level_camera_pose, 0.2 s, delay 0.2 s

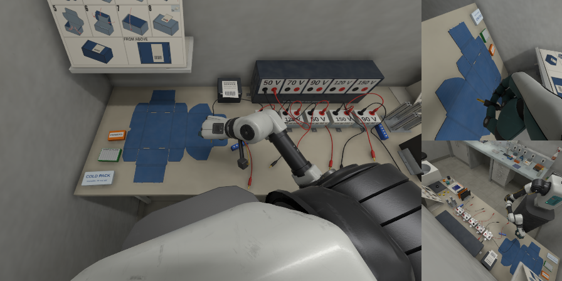R 2 566 348, -5 88 48, -100 -8 4, 0, tips 18 36 105, 19 56 107, 7 45 62, -10 44 55, -22 42 50. Base. Head -20 60. Camera 714, 0 87 49, 100 0 0
R500641337495588548400492504000t500500500i500500500m500500500r500500500l500500500 B500500500 E500500

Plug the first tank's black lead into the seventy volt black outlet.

R514635341495561579417542463000t501512493i503487492m500501498r499501498l500501499
